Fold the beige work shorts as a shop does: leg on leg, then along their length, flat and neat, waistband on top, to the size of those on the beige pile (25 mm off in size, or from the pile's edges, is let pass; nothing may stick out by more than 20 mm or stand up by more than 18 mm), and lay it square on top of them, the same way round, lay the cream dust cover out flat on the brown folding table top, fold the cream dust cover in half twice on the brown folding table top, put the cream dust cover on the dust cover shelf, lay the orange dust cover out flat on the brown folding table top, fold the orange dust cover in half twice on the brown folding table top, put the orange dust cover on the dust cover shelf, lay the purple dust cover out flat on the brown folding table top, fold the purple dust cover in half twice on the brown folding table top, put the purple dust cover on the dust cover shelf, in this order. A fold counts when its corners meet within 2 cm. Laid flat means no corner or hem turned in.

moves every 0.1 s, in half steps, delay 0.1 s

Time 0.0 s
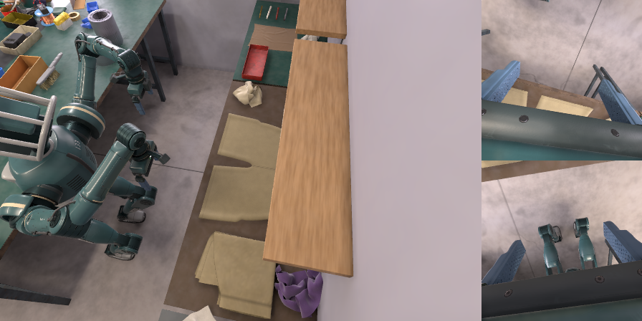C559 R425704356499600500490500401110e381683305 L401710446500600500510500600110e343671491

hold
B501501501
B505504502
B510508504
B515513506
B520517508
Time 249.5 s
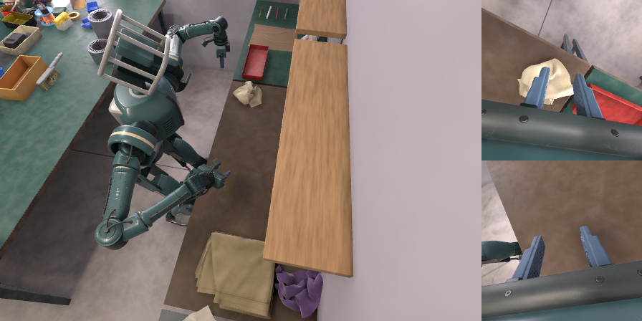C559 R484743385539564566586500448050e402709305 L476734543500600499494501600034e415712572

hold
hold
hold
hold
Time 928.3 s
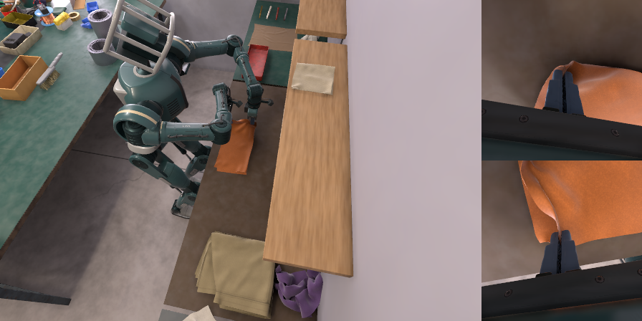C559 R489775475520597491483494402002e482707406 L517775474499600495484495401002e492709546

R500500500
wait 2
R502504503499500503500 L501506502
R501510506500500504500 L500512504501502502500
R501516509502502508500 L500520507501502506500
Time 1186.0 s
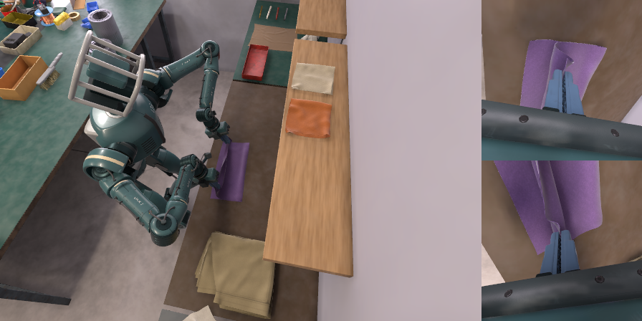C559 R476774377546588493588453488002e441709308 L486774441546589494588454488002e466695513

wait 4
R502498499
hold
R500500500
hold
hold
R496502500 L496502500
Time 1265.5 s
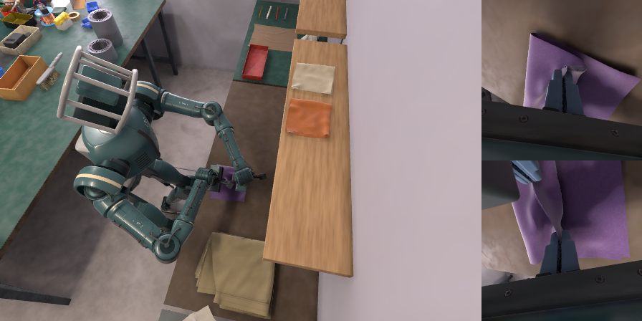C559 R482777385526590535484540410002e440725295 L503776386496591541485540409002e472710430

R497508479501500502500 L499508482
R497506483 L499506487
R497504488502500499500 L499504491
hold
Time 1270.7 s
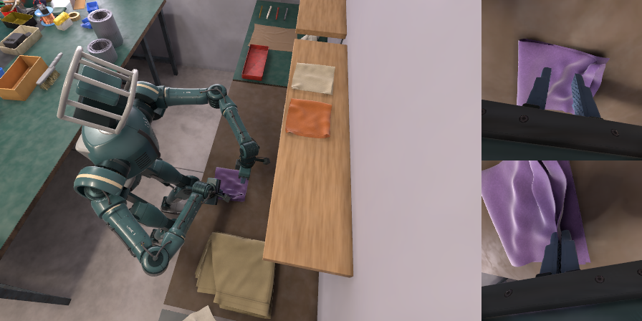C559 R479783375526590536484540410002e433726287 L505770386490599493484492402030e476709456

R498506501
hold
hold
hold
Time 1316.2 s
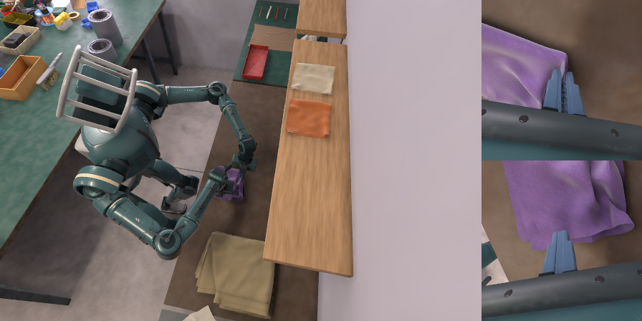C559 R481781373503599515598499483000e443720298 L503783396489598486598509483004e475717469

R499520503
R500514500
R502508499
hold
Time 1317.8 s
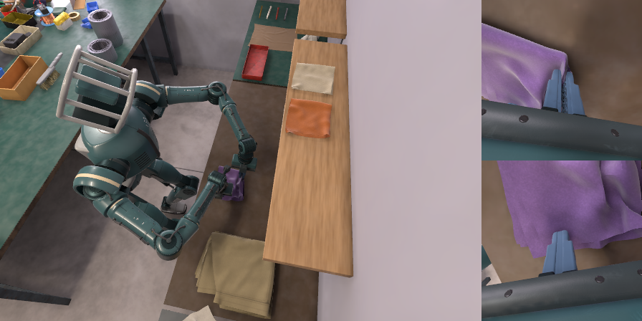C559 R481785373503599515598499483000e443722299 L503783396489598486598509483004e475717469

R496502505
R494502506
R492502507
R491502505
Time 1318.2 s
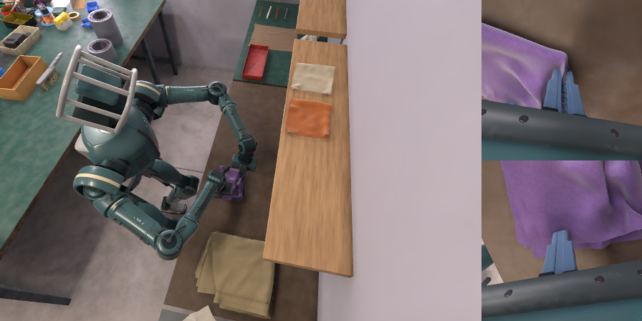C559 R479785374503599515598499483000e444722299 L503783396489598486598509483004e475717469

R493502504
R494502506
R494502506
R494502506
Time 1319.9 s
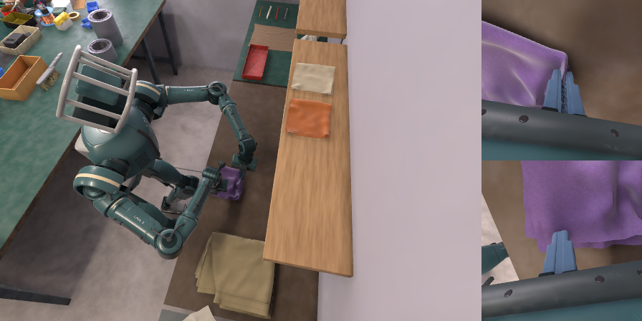C559 R475781377503599515599499483000e444720299 L503783396489598486598509483004e475717469

hold
R500500500
hold
R502498499500500500540
R510490497500500500540
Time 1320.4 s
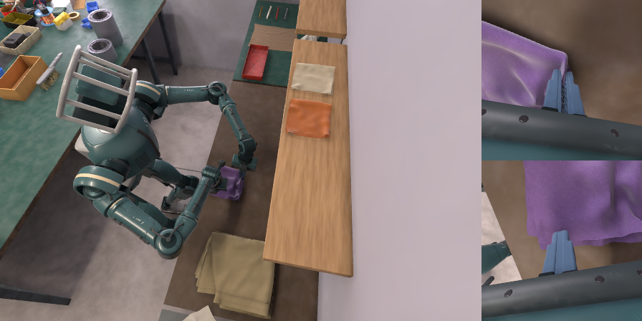C559 R475780377503599515599499483000e444720299 L503783396489598486598509483004e475717469

R517482493500500500540
R528474488500500500540
R538470485499500503539
R547474485
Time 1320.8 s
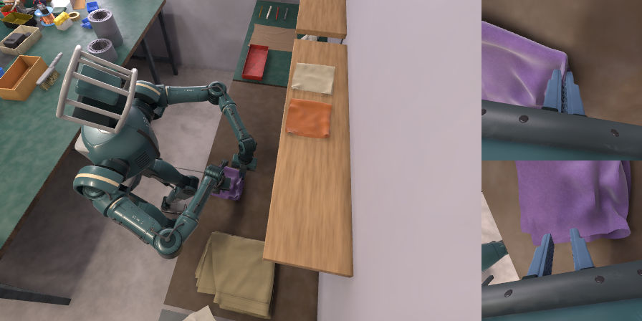C559 R481774374502599515598500483033e445717299 L503783396489598486598509483004e475717469

R549484485
R549492485500500504500
R551494484500500507500
R552498486500500507500
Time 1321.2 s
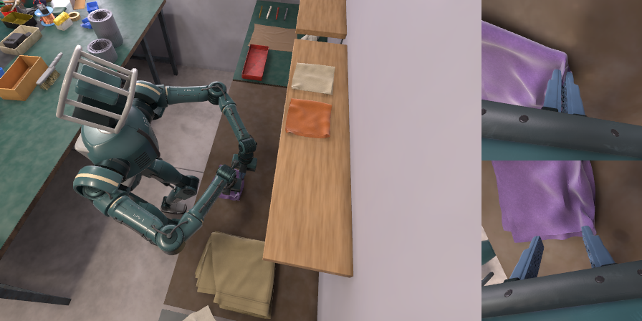C559 R492772371499599515598504483054e447716303 L503783396489598486598509483004e475717469

R551500489500500507500
R545500490e516494528
R541500490499500503500e515490526
R533500493499500503500
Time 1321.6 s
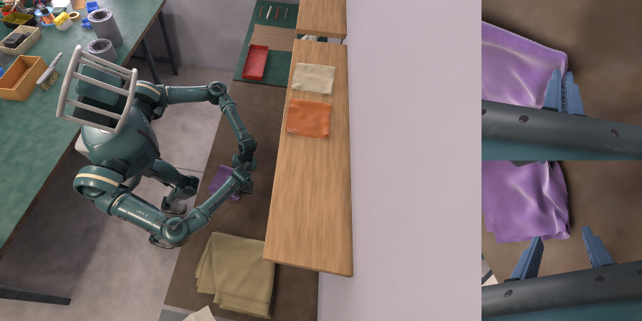C559 R502771369495599514598508483054e450715309 L503783396489598486598509483004e475717469

R523502496
hold
R504502500
R502500499
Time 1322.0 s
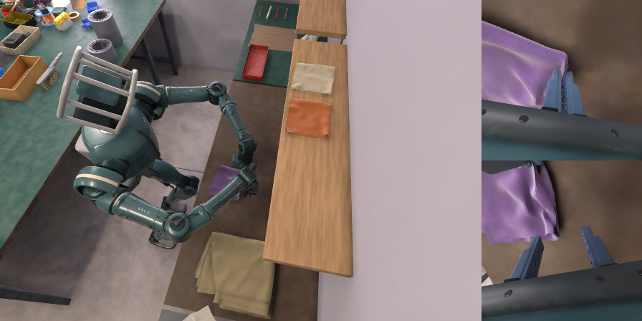C559 R505772369494599514598508483054e451715312 L503783396489598486598509483004e475717469

hold
R500500500500500500460
R492500502499500498460
R484498505499500494460
R474496508498500489500
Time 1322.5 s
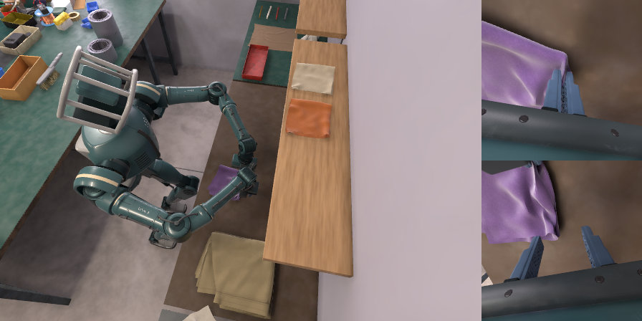C559 R503771369496599514598506483054e450715310 L503783396489598486598509483004e475717469

R467496510497502488500
R461496513495502487460
R461498513495500487460
R462498515496500486500
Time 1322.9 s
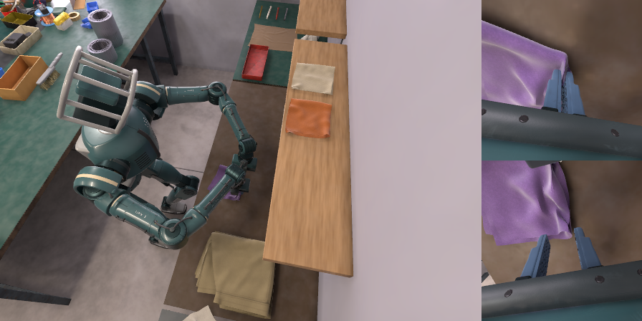C559 R496770371505599511598497482026e448714304 L503783396489598486598509483004e475717469

R462500515496500486500
R461500513496500486500
R464500514495500484500
R464500514494500485500
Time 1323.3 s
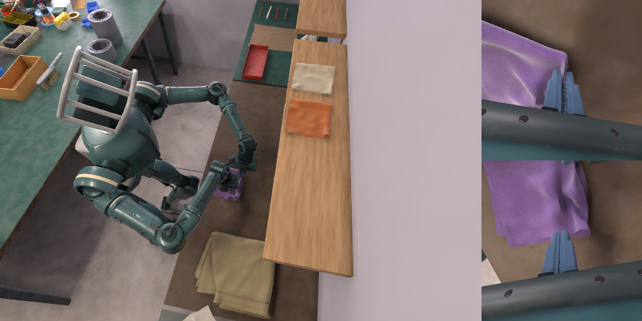C559 R487770374517598508597485482000e446713301 L503783396489598486598509483004e475717469

R462502515495500487500
R462508515495502487500e503492505
R464512514493502488500
R465514516494500490500
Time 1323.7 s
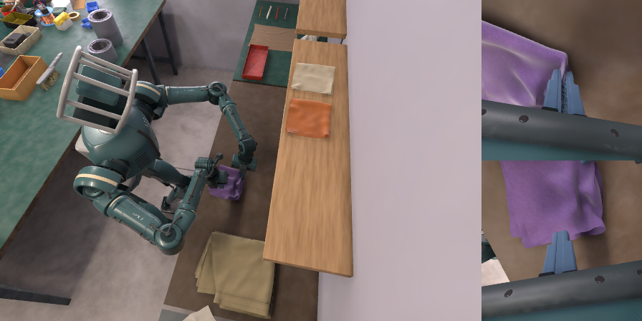C559 R479771377528596504595473482000e447712302 L503783396489598486598509483004e475717469

R465518516495500491500
R467520515496502489500
R470522515495502487500
R471524514492502486500
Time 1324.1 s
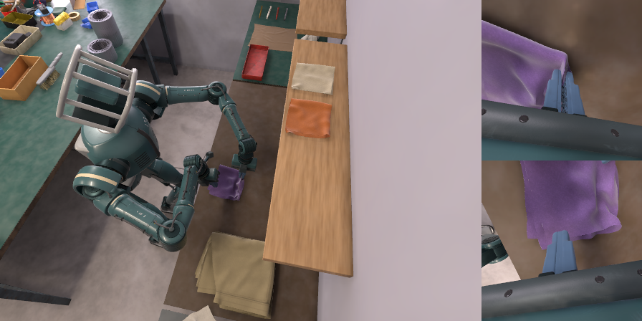C559 R472775380536593500592464483000e449714306 L503783396489598486598509483004e475717469

R475526512491502484500
R482528508495500487500
R490530506498500492500
R495524503
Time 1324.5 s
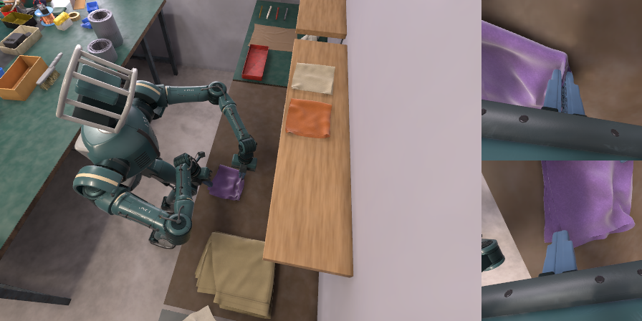C559 R467781383546589496587454484000e451718312 L503783396489598486598509483004e475717469

R498518501499500498500
R500510500
hold
hold
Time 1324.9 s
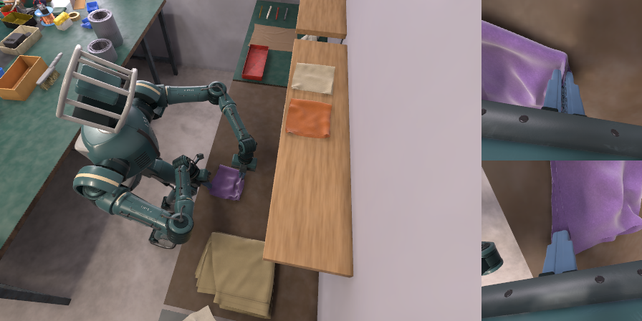C559 R466784383547588495587453484000e451720312 L503783396489598486598509483004e475717469

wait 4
R502502499
hold
R500502500
R500502500
hold
hold
hold
R501500497
R503502494
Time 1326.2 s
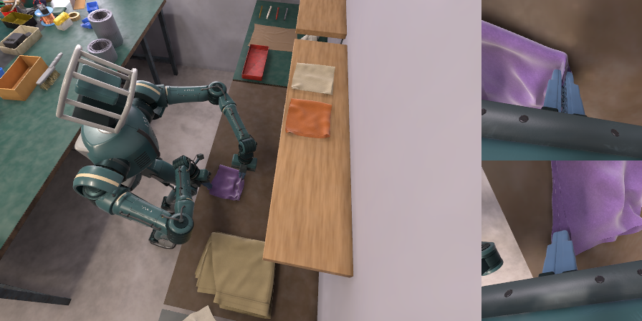C559 R466784383547588495587453484000e451720312 L503783396489598486598509483004e475717469

R504502491
R504502491
R502502492
R502502492
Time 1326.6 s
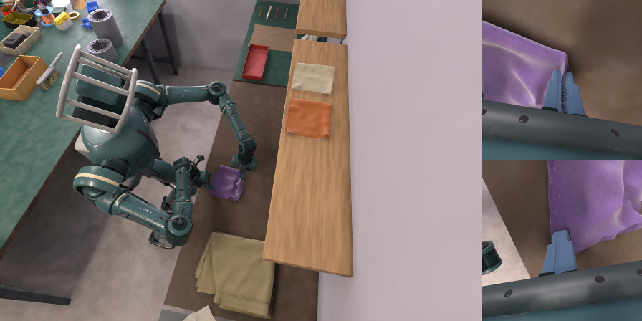C559 R467784381547588495587453484000e450720310 L503783396489598486598509483004e475717469

R502502492
R504502491
R504502491
R504502491
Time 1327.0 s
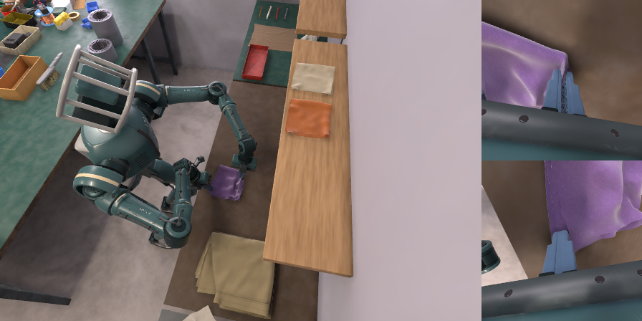C559 R467784379547588495587453484000e449719308 L503783396489598486598509483004e475717469

R502502492
R503502494
R504502495
R502502496
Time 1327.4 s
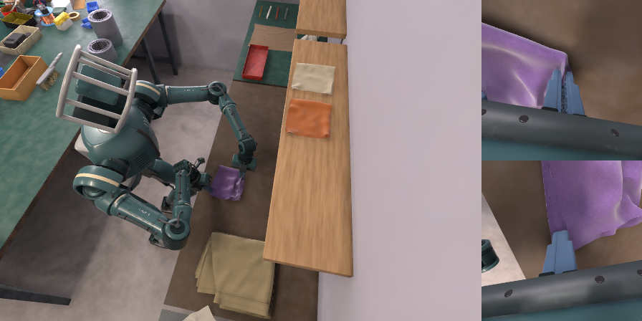C559 R468784378547588495587453484000e449719307 L503783396489598486598509483004e475717469

hold
hold
hold
R500490500
R498480501499498503500
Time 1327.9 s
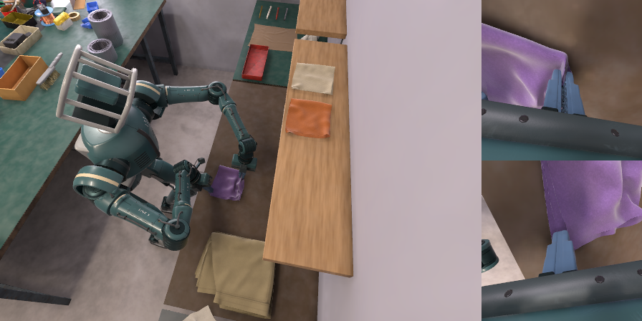C559 R468784378547588495587453484000e449719307 L503783396489598486598509483004e475717469

R498476501
R498482501499500503500
R500490500
hold
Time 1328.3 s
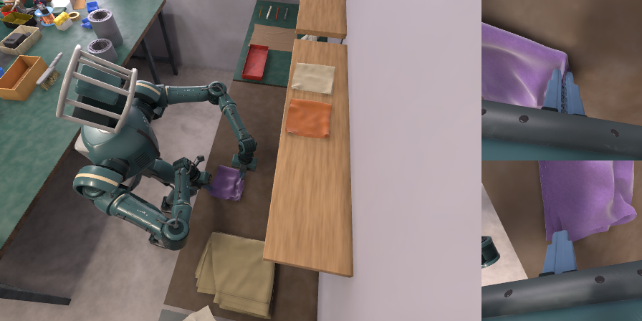C559 R467780378545589495588454485000e449716307 L503783396489598486598509483004e475717469

hold
hold
R502494496504498502540
R506486490507496505540
R508478482511496507540 L498504501502500499500
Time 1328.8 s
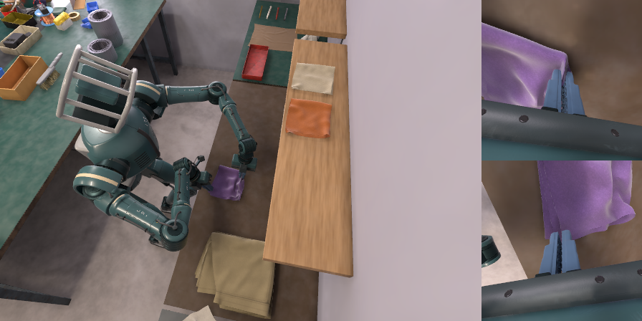C559 R468778377544590498589456485013e447715303 L503783396489598486598509483004e475717469

R509474476515496510540 L498502501
R512474472515496510540 L497502499503500498500
R512474472514494508539 L496500498
R512474472514494508500 L496496498
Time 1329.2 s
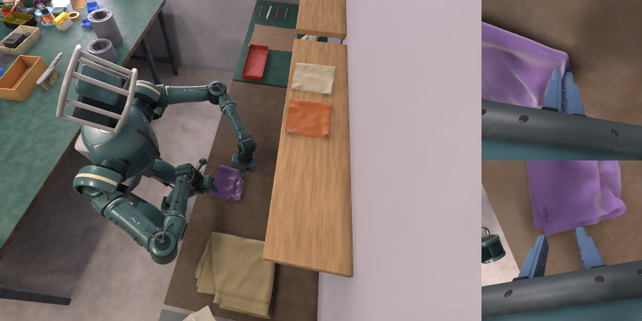C559 R470772371537592509592464484049e439712292 L503782396490599488598508484004e475716469

R512474470515496510500 L496494500501500497500
R513476471516496507500 L496490500502500496500
R513476471516496507500 L495488499504500495500
R515478470516498507500 L494484497504500495500
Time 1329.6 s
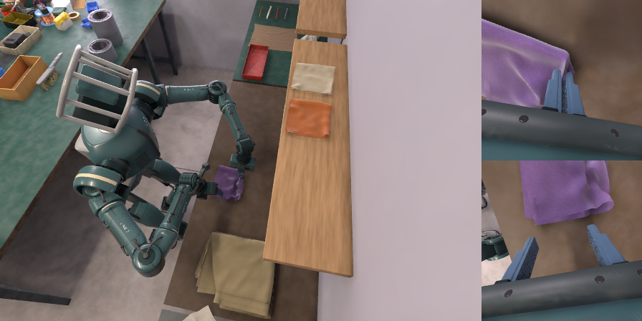C559 R473767365531593521595472484070e430711283 L502781396492599489598506484004e475715469

R517476469515498505500 L492480498504500495500
R514478469515496505500 L492478498
R515478470515496505500 L492476498502500496500
R515478470516498507500 L489474497504500495500
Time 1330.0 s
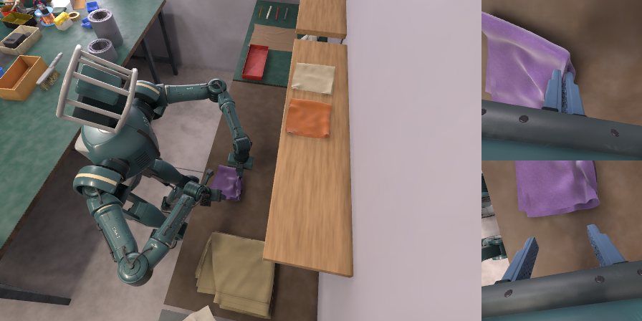C559 R477762358526591532596479483070e422711277 L500776395495600492599504484004e475712469

R515476470516498507500 L489470497504500495500
R513476471517496506500 L486466496507500496500
R513476474517496506500 L485464495509500495500
R509480476515498505500 L485460495511500491500
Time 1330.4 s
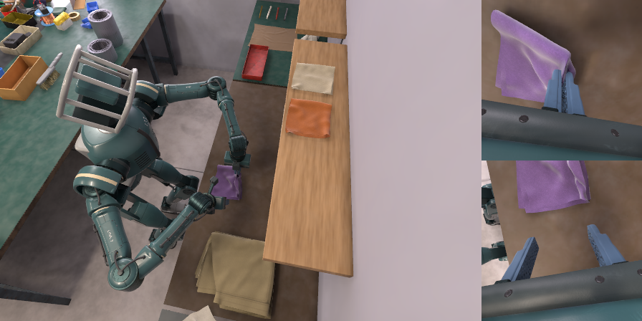C559 R480756352520587544598486483070e417711273 L497769394499600497599501484004e475707467

R508482482511498503500 L486460496514500492500e500460479
R509482483510498501500e490494494 L486460496514500492500
R508484486512500500500 L485460495514500492500
R507484489510500501500 L485460495514500492500
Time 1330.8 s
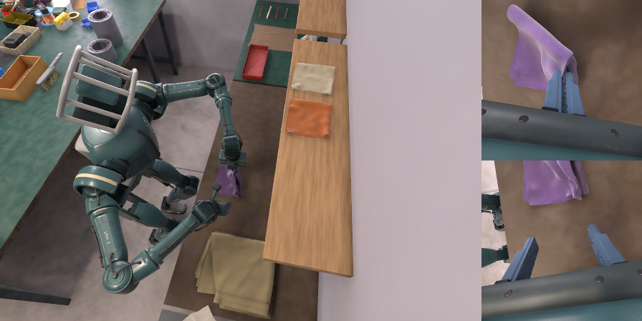C559 R482752348519584552598489483070e414711272 L494760393505600507599496484004e475699463

R504484491510498501500 L485460495514500492500
R501486495510498501500 L488460495512500493500
R500486496510500501500 L488460495514498492500
R501484497509500499500 L488458495515498494500
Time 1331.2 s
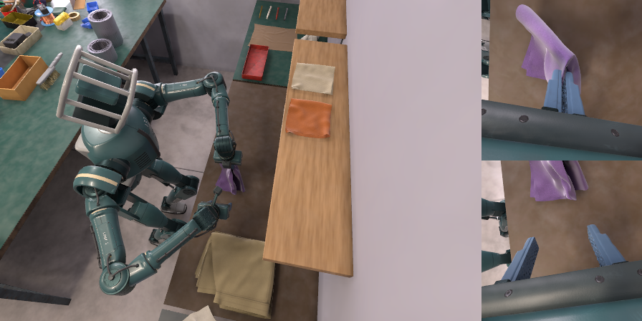C559 R482749347517580558598491483070e412711271 L491751392511598517598492484004e474693457

R502486499509500499500 L488458495515498494500
R500488500509500499500 L489458497515498494500
R500488500506500499500 L489460497515498494500e486456471
R500488500506498499500 L491462496513498495500e480446473
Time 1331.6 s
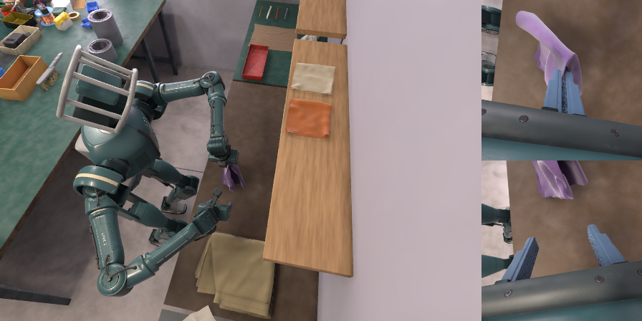C559 R482746347518576562598492483070e411712271 L489742391515595528598489484004e472686450

R500490500506498499500 L495466499512498493500e479450475
R500494500504500500500 L496474500509500495500e482462480
R501496502503500498500 L497482499505500497500e486472487
R499498503 L499490498
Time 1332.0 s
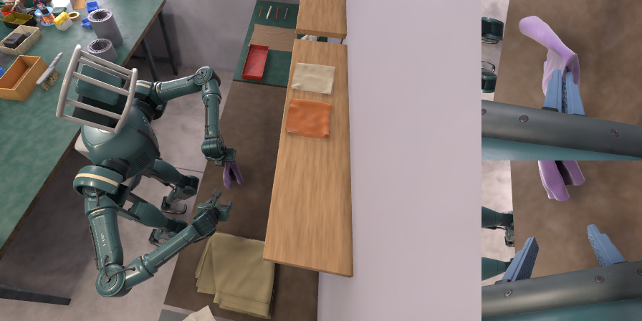C559 R482745347518574565598491483070e410712270 L488736391518592535598487484004e469677446

L500498500503500501500
hold
L500500500500500500500
hold
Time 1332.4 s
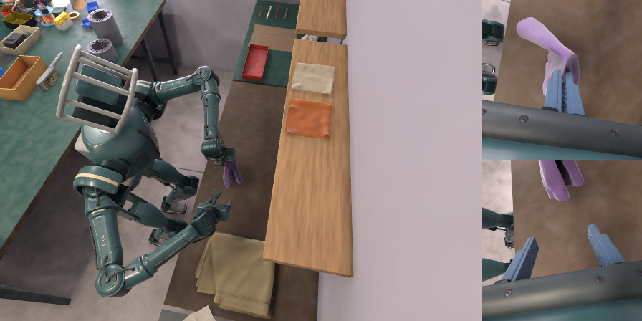C559 R482744347518573566598491483070e410712270 L488736391518592536598487484004e468677446

hold
hold
hold
hold
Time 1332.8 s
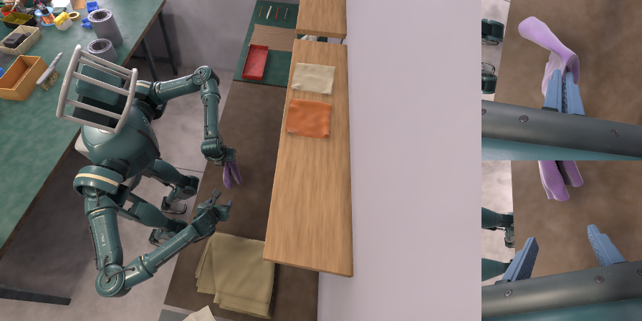C559 R482744347518573566598491483070e410712270 L488736391518592535598487484004e468677446

hold
hold
hold
hold
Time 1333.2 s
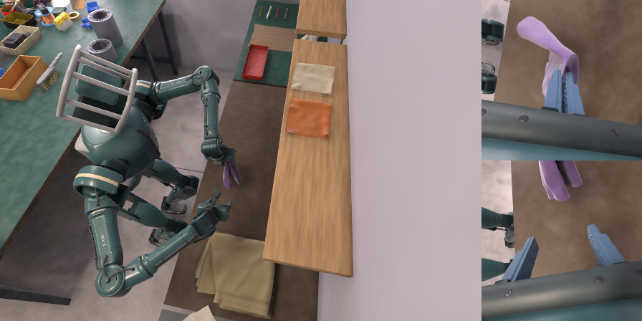C559 R482744347518573566598491483070e410712270 L488736391518592535598487484004e468677446

hold
hold
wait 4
R501498502501500502515 L501498502500504500500
R503496505503500501500 L503498501500510500500
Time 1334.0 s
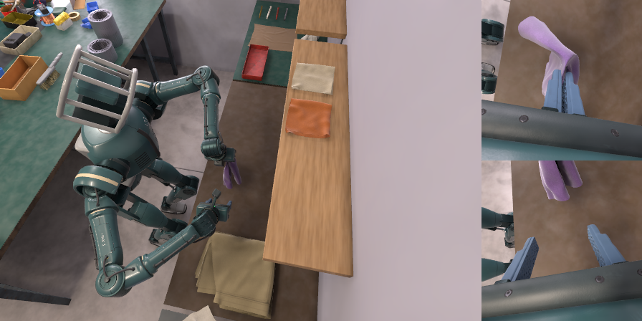C559 R482744347518573566598491483070e410712270 L488736391518592535598487484004e468676446

R505496509505500501500 L505496501500514500500
R506496510505500501500 L506494503500518500500
R507496512505500501500 L508494502499520498500
R505494513507500500500 L508494502499520498500
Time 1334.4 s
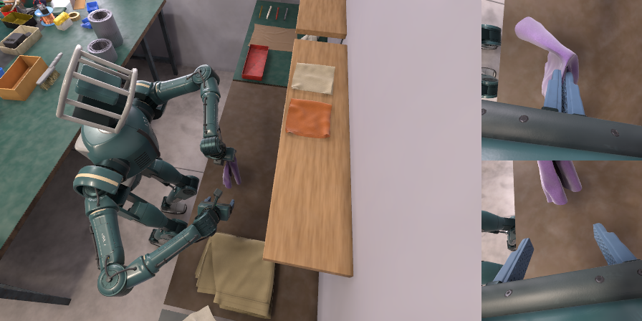C559 R483743349517571568598493483085e412713271 L489735391522592533595487472004e468676448

R507494512508500502500 L508494502500520500500
R507496512506500503500 L508492502500520500500
R507496512505500501500 L508492502500520500500
R505496513505500501500 L506494503500520500500
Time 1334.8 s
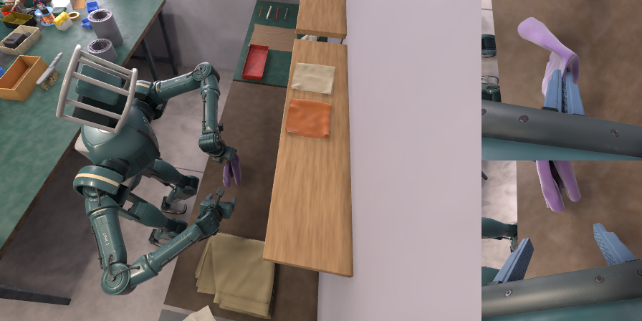C559 R485742352516568572598496483085e414714272 L491733392527592529590486458004e468676451

R505496513507500500500 L505494501500522500500
R507494512507500500500 L508494502500522500500e497492515
R507494512505500501500 L508494502500520500500
R507494512506500503500 L508494502500520500500
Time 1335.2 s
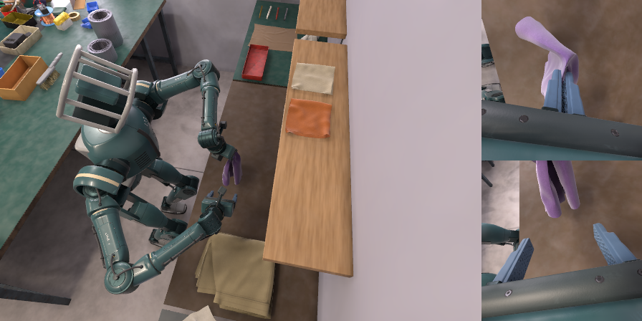C559 R486741354515564575598497483085e415714273 L492732392532592524582486444004e468675454

R506496510506500503500 L508494502500520500500
R506496510505500501500 L507494500500520500500
R504496511505500501500 L504494500499518498500
R504496511505500501500 L505496501499514498500
